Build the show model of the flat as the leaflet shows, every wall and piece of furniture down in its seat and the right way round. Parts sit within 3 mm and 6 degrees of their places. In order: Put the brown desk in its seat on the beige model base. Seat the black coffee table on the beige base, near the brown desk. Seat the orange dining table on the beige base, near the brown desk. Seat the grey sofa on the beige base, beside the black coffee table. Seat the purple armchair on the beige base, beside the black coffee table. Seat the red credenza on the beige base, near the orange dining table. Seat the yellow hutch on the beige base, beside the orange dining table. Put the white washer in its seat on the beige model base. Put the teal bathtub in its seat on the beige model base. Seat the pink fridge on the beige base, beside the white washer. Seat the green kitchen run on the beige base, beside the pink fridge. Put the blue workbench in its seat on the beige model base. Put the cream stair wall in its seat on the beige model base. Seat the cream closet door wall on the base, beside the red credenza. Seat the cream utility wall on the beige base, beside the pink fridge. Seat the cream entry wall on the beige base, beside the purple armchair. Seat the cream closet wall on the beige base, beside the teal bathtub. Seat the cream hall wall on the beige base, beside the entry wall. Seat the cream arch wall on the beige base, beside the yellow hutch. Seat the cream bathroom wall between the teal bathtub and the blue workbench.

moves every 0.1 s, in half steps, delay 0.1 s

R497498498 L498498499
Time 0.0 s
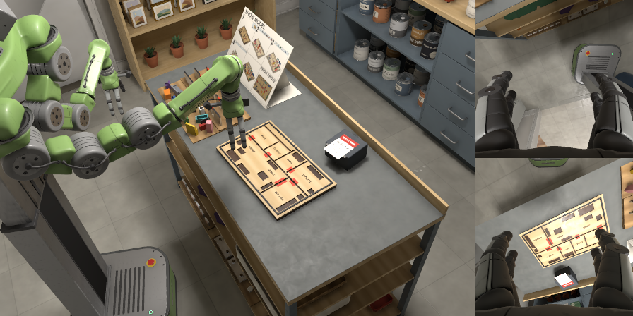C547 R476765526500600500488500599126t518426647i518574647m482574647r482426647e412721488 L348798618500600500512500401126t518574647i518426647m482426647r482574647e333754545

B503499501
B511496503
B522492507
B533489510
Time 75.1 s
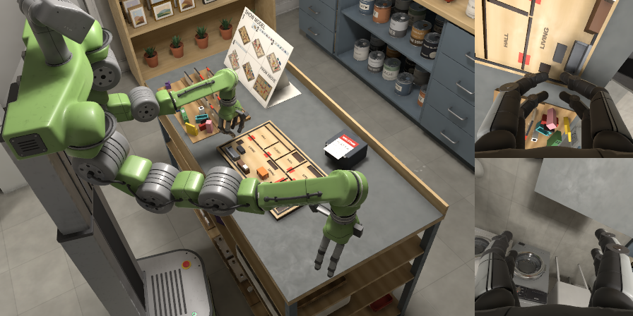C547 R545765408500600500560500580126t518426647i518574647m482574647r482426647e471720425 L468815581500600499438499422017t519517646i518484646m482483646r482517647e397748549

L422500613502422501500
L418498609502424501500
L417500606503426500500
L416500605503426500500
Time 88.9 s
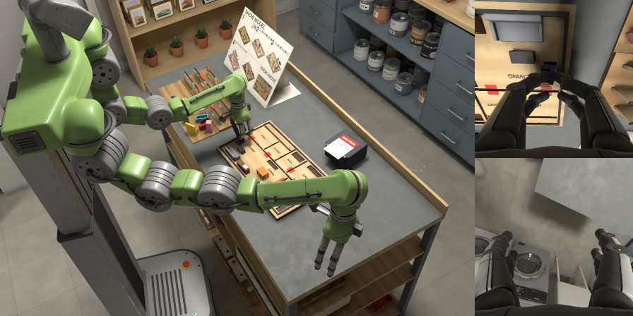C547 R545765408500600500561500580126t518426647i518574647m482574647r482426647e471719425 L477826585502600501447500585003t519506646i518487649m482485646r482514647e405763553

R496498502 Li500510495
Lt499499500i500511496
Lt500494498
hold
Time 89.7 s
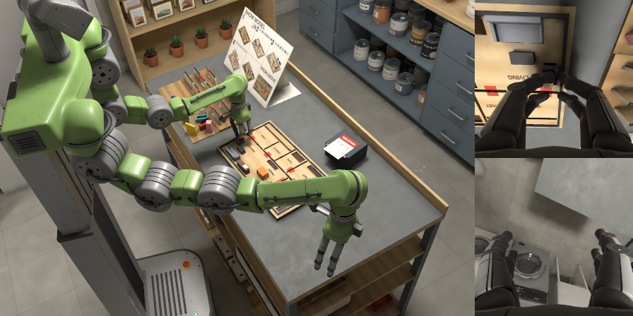C547 R544765408500600500560500580126t518426647i518574647m482574647r482426647e471720425 L476826585496600498446499584003t518512648i518493646m482485646r482514647e408761554

L500506503495498512500t501488494i500500501
L496506499i500506498
L494506498t499494497i500512496
L497508500
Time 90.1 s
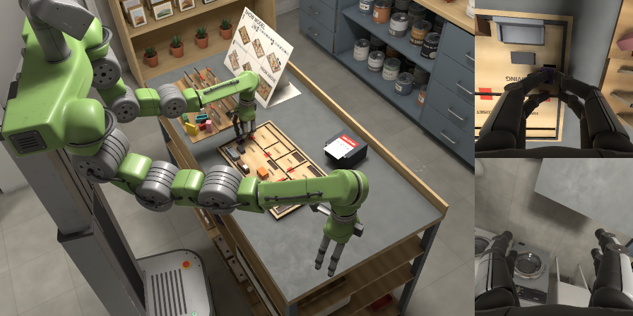C547 R545765408500600500560500580126t518426647i518574647m482574647r482426647e471720425 L477827586482598492445497584003t520505645i518486648m482485646r482514647e417756559

L500508503
L502508501504500495500
L497508500505500491500
L496510499505500491500t499502502
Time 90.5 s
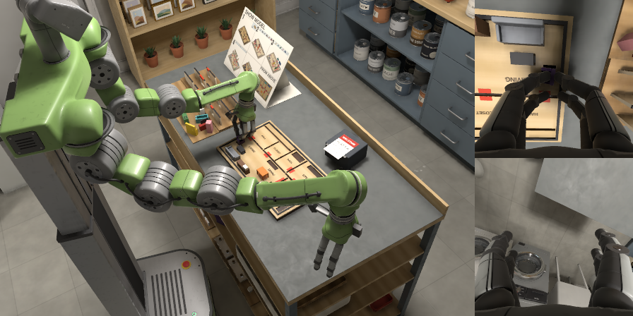C547 R544765408500600500560500580126t518426647i518574647m482574647r482426647e471719425 L477827586483598493445497584003t519507646i518489647m482485646r482514647e417756559

L495510496504498493500
L494508498504498495500t499500502
Lt500496499
Lt501492497
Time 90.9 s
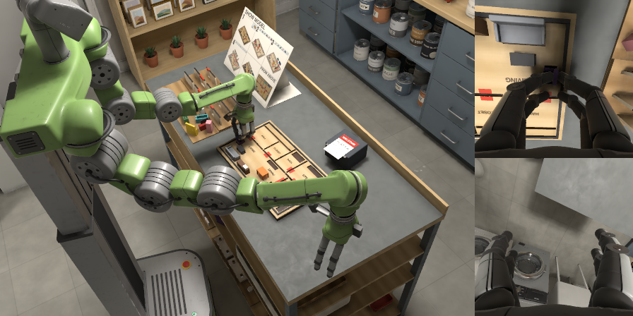C547 R544765407500600501561500580126t518426647i518574647m482574647r482426647e471720425 L476828585488599495445497583003t518512649i518493646m482485646r482514647e414758557

L497506503t501489494
hold
Lt500496498
L499504502t500494497
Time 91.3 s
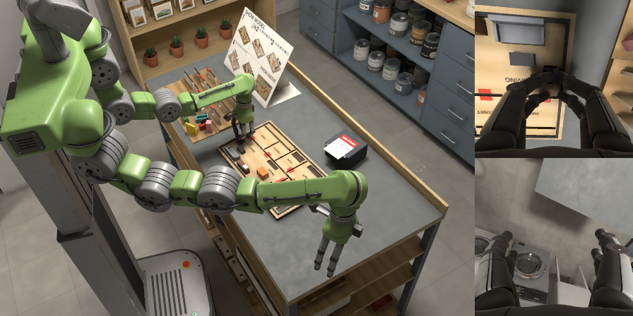C547 R544765408500600500561500580126t518426647i518574647m482574647r482426647e471720425 L476828585488599495445497583003t518510648i518492646m482485646r482514647e414758557

L499498502t500492496
L497492503t501489495
L496488502t501487494i500507498
L497488500t501486494i500509497
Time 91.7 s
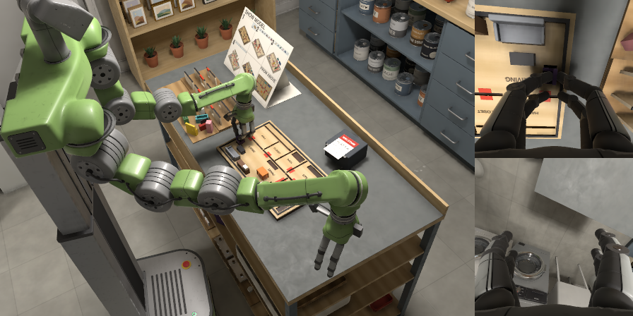C547 R545765408500600500560500580126t518426647i518574647m482574647r482426647e471720425 L476827585488599495444497583003t518510647i518491647m482485646r482514647e413758557

hold
hold
hold
hold
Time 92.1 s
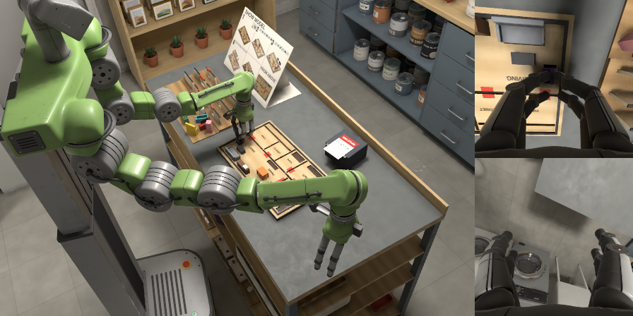C547 R544765408500600500561500580126t518426647i518574647m482574647r482426647e471720425 L476826585488599496444497583002t520506646i518488648m482485646r482514647e413758556

hold
hold
hold
L497490500
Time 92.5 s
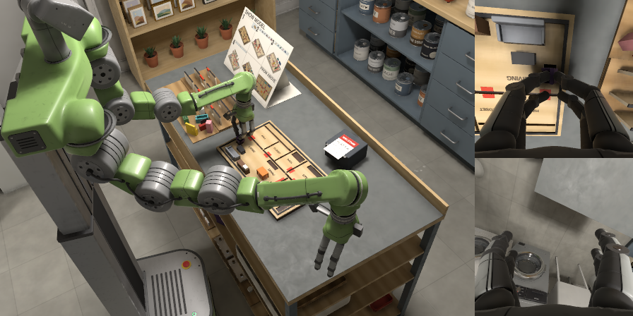C547 R545765408500600500561500580126t518426647i518574647m482574647r482426647e471720425 L476826585488599496444497583002t520506646i518488648m482485646r482514647e413758556

L497484500
L500486500496502499500
L503492497492502501500
L508496497486502501500
